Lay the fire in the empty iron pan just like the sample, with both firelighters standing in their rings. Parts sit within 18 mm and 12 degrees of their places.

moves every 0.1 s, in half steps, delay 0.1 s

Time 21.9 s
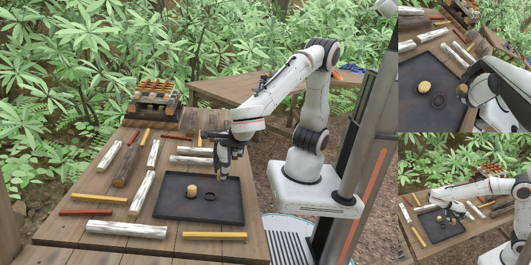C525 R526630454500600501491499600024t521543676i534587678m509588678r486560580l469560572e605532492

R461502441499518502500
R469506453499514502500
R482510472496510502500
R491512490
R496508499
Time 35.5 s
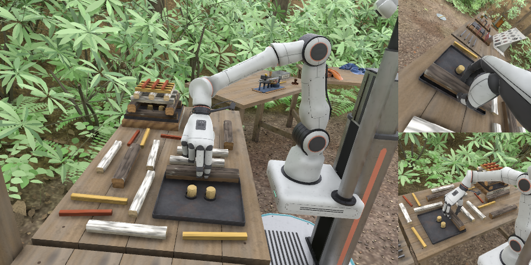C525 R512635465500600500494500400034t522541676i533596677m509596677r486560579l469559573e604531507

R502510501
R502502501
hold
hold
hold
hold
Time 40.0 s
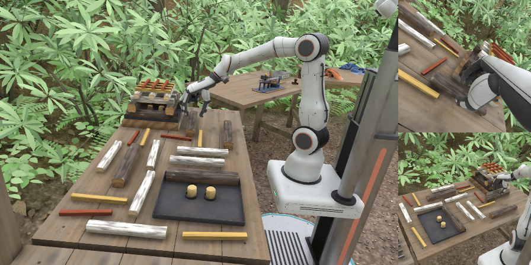C525 R503626585493600499400493497053t521530677i534604678m509603678r486557593l470555584e609531523

R496506520
hold
R501500498
hold
R501502498
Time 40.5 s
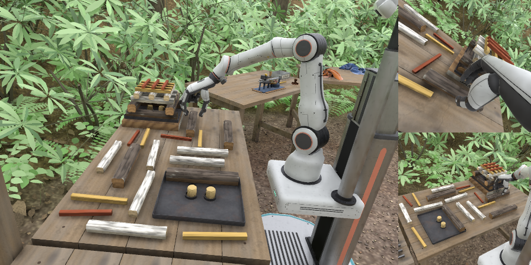C525 R502628590493600500400493504053t521530677i534604678m509603678r486557593l470555584e608531524

R501518498502502501500
R503536500
R504542498
R504538498
R507528498
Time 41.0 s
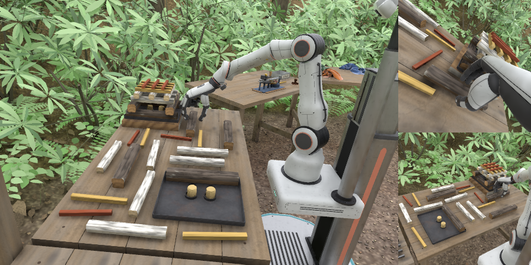C525 R502634590493600501400493505053t521530677i534604678m509603678r486557593l470555584e606532526

R508518499
R508508499
R504502498
Ri500499499
hold
hold
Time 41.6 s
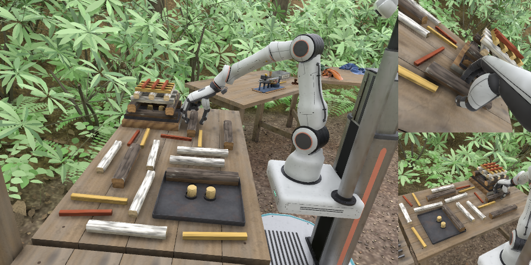C525 R504639590493600501400493505053t521530677i534604678m509604678r486557593l470555584e606532526

hold
hold
R500498497
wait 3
Rt500506500i500496501m500494500
Rt500511500i500490501m500489500
Rt500502500i500497500m500498500
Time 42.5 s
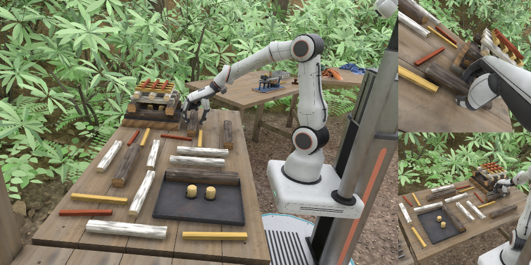C525 R503639590493600501400493505050t521531677i534602678m509602678r486557593l470555584e606532526

Rt500504499m500499499r499500499l500501499
Rt501514496i499497498m499496497r499501496l501501497
Rt503531491i498484496m499483495r500500496l501501496
Rt503530491i498484496m499483495r500500496l501501496
Rr500500496l501501497
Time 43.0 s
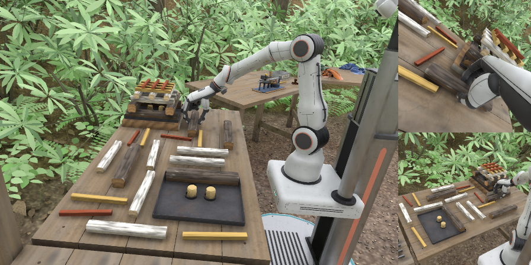C525 R503639590493600501400493505034t522541676i533596677m509596677r486557589l470556581e606532526

R501488498r500501496l501501497
R501470496r500501496l500501497
R502454476500494500500t502529491r500501496l500501497
R504450446500486500500
R504458420500480500500m500486495r500501497l500501497
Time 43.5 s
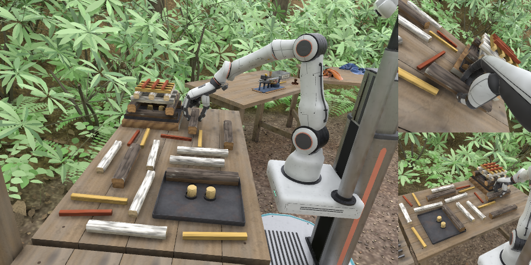C525 R504632586493600501400493502034t522540676i533596677m509595677r486558583l470558575e608531524

R503466406500476500500
R502474398500472500500r499502498l500501498
R503480396498472499500
R503482393497472500500
R503484393497470500500i499486497r500501499
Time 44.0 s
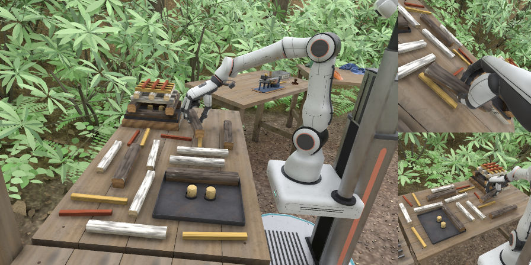C525 R504625560493600500403493479034t522540676i533596677m509596677r486560580l469559573e616529514

R506488393497470500500
R504488392497472500500
R504490392497472500500
R503490393496470499500t501528491i498487497
R504494392497470497500
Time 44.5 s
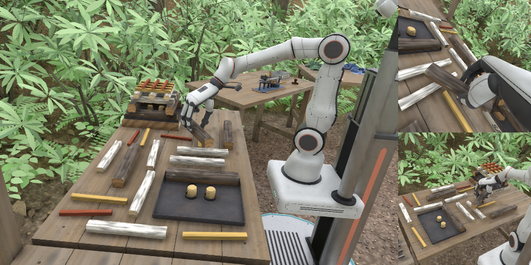C525 R505623531493600498411493454034t522540676i533596678m509596678r486561580l469560572e624529508

R503494393497472500500t501527492i499488497m499487495
R503494393497472500500
R504494394497472500500t502526492
R504496392497470500500t502525492
R504496394497472500500i499489497
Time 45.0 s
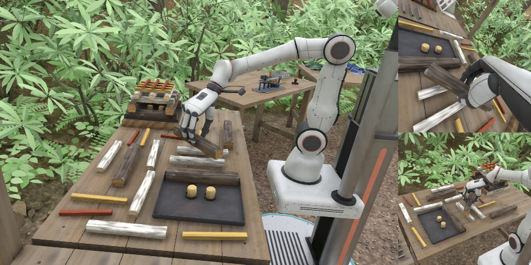C525 R506622505495600497425494434034t521540676i534596678m509596678r486561580l469560572e626529508

R502498395497472500500m500488496
R503498393496472502500
R504500394494472501500
R503500393497472500500
R503502393497472500500
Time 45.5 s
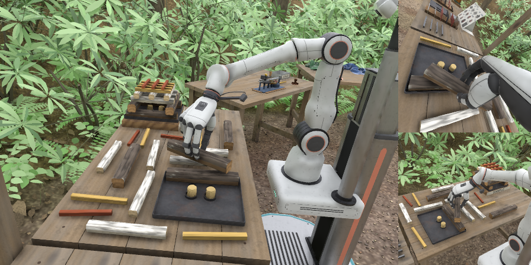C525 R508622474496600495447494415034t521540676i534595678m510596678r486561580l469560572e622529509

R503502393497472500500
R503504396497472500500
R503506396496472502500
R503508393494472501500t502524493
R502510395496472499500
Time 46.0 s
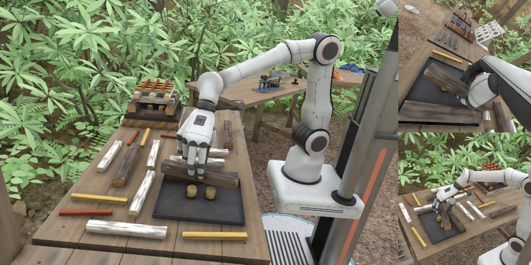C525 R509624445497600495471494405034t521540676i534595678m510596678r486561580l469560572e611529506

R502512400497472500500
R503516409496476502500
R503518427496482502500
R501522452497488500500
R500516474497492500500
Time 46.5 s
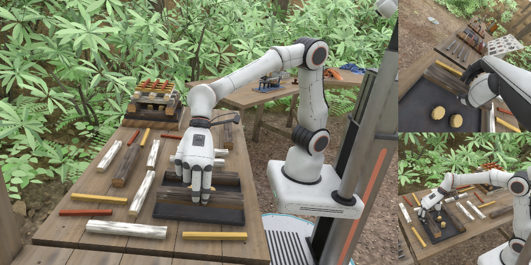C525 R509629421499600494492494400034t521540676i534595678m510596678r486561580l469560572e598533498

R501508490
hold
hold
hold
hold
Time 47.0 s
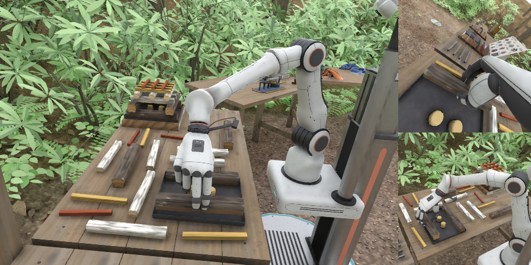C525 R509631419499600493495493400034t521540676i534595678m510596678r486561580l469560572e595534496

R502496504
hold
hold
hold
R503508503
R505518504
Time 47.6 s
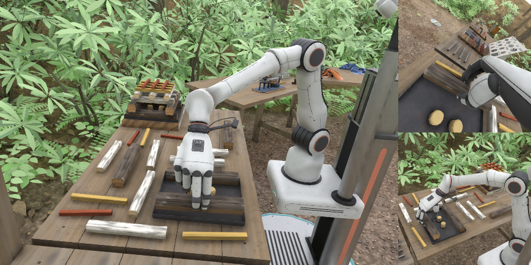C525 R509631419499600493494493400034t521540676i534595678m510596678r486561580l469560572e595534497

R503522503
R500520503
R500516503
R503508503
R502502501
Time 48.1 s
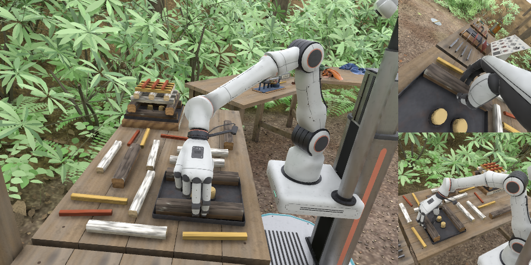C525 R509636420499600493495493400034t521540676i534595678m510596678r486561580l469560572e593535496

R502498501
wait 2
R502500501t501512497i499495499m499494498
R502502501t501500500i500499500m500499500
R502498501t500499500i500501500m500501500
R503494503t500499500i500502500m500502500
R503476503t500499500i500502500m500502500
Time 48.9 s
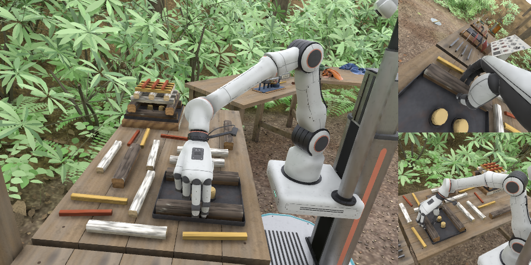C525 R509638419499600493495493400037t522538676i534597678m509597678r486561580l469560572e593535496

R501458506498502499500t500498500i500502500m500502500
R494450526500508500500t500492500i500506500m500506500r500499502l501497503
R486458554500514500500i500505500m500505500r500497509l500498504
R479470581500520500500r500499507l501498508
R475484599501526498500r500499503l500499505
